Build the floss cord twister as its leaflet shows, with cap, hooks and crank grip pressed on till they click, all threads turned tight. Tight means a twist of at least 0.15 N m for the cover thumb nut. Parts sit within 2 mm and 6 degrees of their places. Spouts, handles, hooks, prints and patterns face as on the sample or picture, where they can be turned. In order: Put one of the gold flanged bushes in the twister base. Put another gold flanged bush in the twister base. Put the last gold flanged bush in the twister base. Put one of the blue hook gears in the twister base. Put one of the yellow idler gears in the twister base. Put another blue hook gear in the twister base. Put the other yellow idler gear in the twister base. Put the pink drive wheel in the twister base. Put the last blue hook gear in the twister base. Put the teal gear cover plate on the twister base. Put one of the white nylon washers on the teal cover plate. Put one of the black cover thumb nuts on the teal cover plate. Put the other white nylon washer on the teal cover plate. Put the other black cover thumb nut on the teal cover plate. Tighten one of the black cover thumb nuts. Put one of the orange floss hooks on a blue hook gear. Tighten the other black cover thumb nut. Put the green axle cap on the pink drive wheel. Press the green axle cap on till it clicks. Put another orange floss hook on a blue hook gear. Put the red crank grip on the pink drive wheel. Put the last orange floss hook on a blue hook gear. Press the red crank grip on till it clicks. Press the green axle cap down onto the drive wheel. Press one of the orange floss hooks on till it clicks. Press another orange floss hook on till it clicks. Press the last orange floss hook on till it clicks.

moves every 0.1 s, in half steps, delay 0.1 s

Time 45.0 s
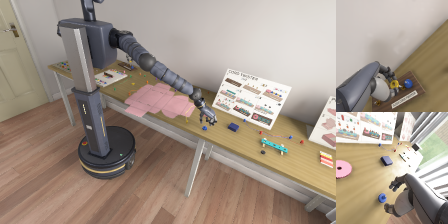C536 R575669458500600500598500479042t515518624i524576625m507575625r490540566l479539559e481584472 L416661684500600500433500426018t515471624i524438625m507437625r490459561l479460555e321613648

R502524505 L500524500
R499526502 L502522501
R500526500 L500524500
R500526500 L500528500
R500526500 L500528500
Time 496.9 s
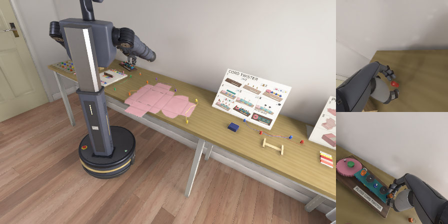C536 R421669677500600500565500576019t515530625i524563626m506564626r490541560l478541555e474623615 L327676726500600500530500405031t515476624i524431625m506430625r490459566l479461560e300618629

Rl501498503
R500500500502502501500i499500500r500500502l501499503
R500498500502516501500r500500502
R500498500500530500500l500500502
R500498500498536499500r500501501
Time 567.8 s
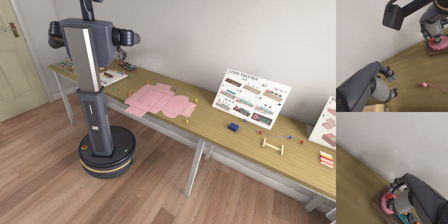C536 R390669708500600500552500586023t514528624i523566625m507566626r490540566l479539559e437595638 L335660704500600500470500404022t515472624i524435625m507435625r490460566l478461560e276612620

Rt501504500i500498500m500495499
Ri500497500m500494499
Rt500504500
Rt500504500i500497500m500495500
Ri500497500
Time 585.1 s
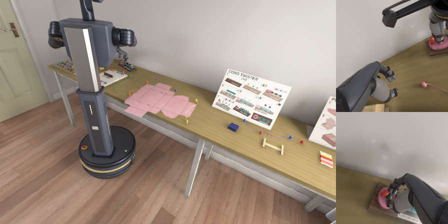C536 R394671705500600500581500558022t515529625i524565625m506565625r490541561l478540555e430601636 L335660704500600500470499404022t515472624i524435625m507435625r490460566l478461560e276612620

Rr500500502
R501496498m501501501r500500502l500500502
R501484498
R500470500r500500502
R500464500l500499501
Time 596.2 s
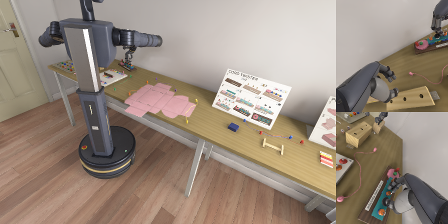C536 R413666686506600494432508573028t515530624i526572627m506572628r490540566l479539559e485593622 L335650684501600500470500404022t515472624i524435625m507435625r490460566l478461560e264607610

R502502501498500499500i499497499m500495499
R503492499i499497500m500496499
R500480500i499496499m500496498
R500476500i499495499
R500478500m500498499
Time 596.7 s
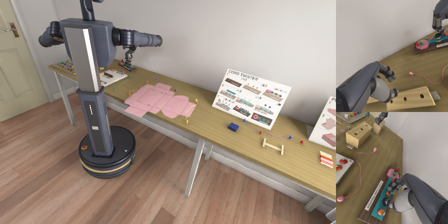C536 R413664686506600493432509573021t515530625i524567626m506565626r490540566l479539559e486591622 L335650684501600500471500404022t515472624i524435625m507435625r490460566l478461560e264607610

R500484500 L500502500
R500492500
Ri500499500
hold
hold
R500494500t500501500i500499500m500499500
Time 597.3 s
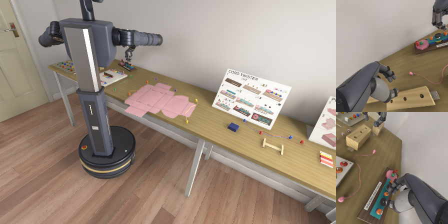C536 R413661686507600493432509573019t515530625i524563626m506564626r490540566l479539559e486590622 L335650684501600500471500404022t515472624i524435625m507435625r490460566l478461560e264607610

R503486499
R511476489498502499500
R519474477497504497500
R530486460495506496500e530484477
R537506452495508496500e535490470
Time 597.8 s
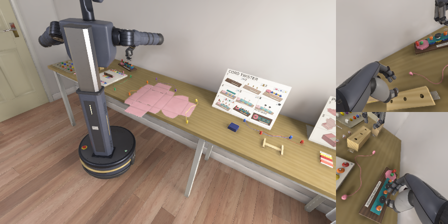C536 R416656683508599492434511574017t515531625i524563626m506563626r490540566l479539559e490587619 L335650684501600500470500404022t515472624i524435625m507435625r490460566l478461560e264607610

R530516466496506499500e523498479
R514520484498504499500
R503514497
hold
hold
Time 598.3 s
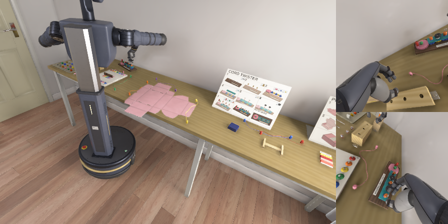C536 R421659677509599490437514577017t515531625i524563626m506563626r490540566l479539559e494587616 L335650684501600500470500404022t515472624i524435625m507435625r490460566l478461560e264607610

hold
R507502492498504499500
R514504486498506499500
R511510489500504500500
R504516495
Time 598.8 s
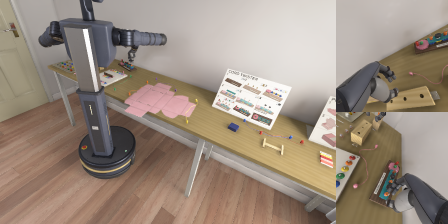C536 R423660675509599489440514578017t515531625i524563626m506563626r490540566l479539559e495588614 L335650684501600500470500404022t515472624i524435625m507435625r490460566l478461560e264607610

R501520498
R500518500
R498516499
R498518499
R500518500
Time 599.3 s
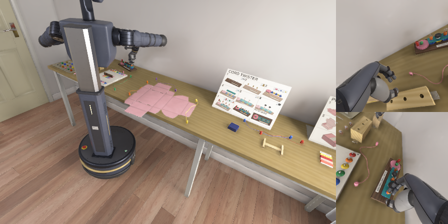C536 R423664674509599489440514578017t515531625i524563626m506563626r490540566l479539559e494590615 L335650684501600500470500404022t515472624i524435625m507435625r490460566l478461560e264607610

R503518499
R503522497m500501500
R505526498i500503501
R506532496m500503501
R508538495i501506502m500504502
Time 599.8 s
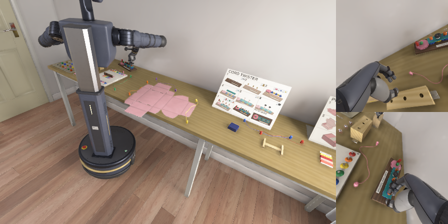C536 R422666675508599491439512579013t515531625i523558624m506559624r490540566l479539559e494591615 L334650684501600500471501404022t515472624i524435625m507435625r490460566l478461560e264607610

R509544493i501508502m500506502
R512550492i502510503m501507503
R512550490i502512504m501509504
Ri503515505m501511505
Ri503516506m501512506
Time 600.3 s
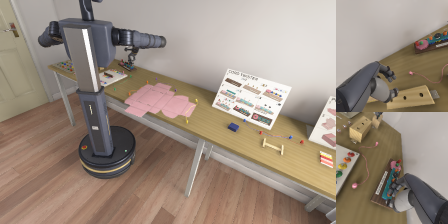C536 R421667676507599492439510579010t515531625i523555622m506557622r490540566l479539559e494592615 L334650683501600500471501404022t515472624i524435625m507435625r490460566l478461560e264607610

Ri503518506m501513506
R513548488i503520507m501514507
R513554488i503521507m501515507
R513560488i504522506m501516506
R513564488i504523505m501517506
Ri504525505m501518506
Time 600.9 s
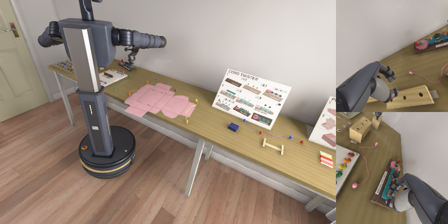C536 R421666675506600493439509579011t515531625i523556623m506559624r490540566l479539559e494592614 L334650683501600501470501404022t515472624i524435625m507435625r490460566l478461560e264607610

Ri504526505
Ri505527505m501519506
R513560488i505528505m501520507
R512546490i505529505m501521507
R509530493e496498505
R506514496i505528504m501519506
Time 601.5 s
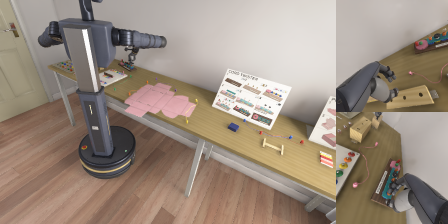C536 R422666675507599492439511579017t515531625i523561626m507564626r490540566l479539559e495591614 L335650683501600501470501404022t515472624i524435625m507435625r490460566l478461560e264608610

R503502499
R499492502i505522501
R497480501i499496499m501512503
R498474499i498488498m500505501
R500472500i496481498m499489497
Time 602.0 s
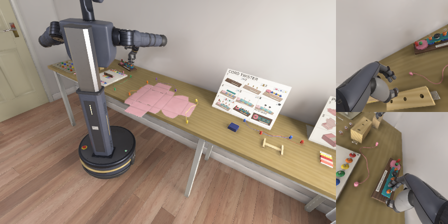C536 R422662674509599489439514578032t515531625i526577628m507579630r490540566l479539559e495589614 L335650684501600500471500404022t515472624i524435625m507435625r490460566l478461560e264608610

R497474507500496500500i498487498m499485496
R493480514500490500500m499487496
R491490512i499496499
Rm500497499
R500500500
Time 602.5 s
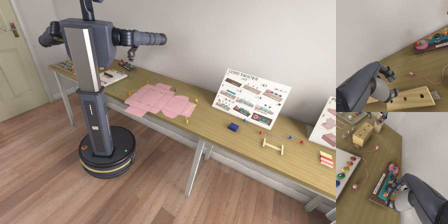C536 R421657677509599489436514576017t515531625i524563626m506564626r490540566l479539559e494587616 L335650684501600500471500404022t515472624i524435625m507435625r490460566l478461560e264607610

hold
hold
hold
R500492500t500492500i500508500m500508500
R500484496t500484500i500516500m500516500
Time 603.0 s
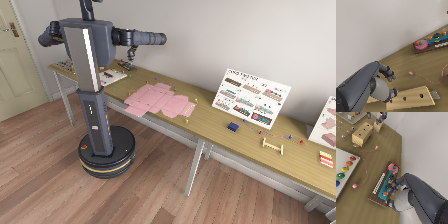C536 R421657676509599489436514576019t515530625i523564625m506564626r490540566l479539559e494587616 L335650684501600500470500404022t515472624i524435625m507435625r490460566l478461560e264607610

R499472474505500504500t500479500i500521500m500520500
R499468446510500508500e535486462
R500476421513500511500
R499488410513500511500
R499496429507500509500
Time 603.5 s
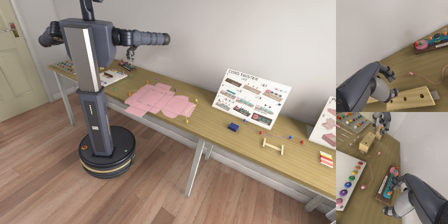C536 R421651662502600498436503577060t515510625i523584625m506584626r490540566l479539559e504585604 L335650684501600500470500404022t515472624i524435625m507435625r490460566l478461560e264607610

R498498459504500506500
R497502484
hold
hold
hold
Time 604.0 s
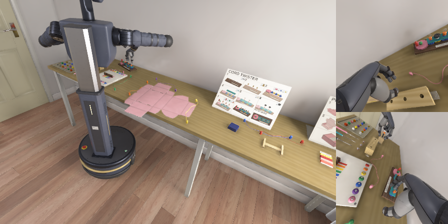C536 R421650657500600500436500577060t515509625i523585625m506584626r490540566l479539559e506586601 L335650684501600500470500404022t515472624i524435625m507435625r490460566l478461560e264607610

hold
hold
R500500500
hold
hold
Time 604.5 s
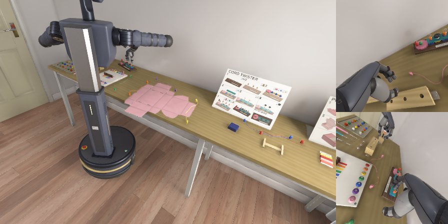C536 R421650657500600500436500577060t515509625i523585625m506584626r490540566l479539559e506586601 L335650684501600500471500404022t515472624i524435625m507435625r490460566l478461560e264607610

hold
hold
hold
hold
hold
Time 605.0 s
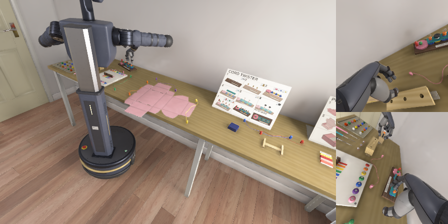C536 R421650656500600500436500577060t515509625i523585625m506584626r490540566l479539559e506586601 L335650684501600500470500404022t515472624i524435625m507435625r490460566l478461560e264607610

done
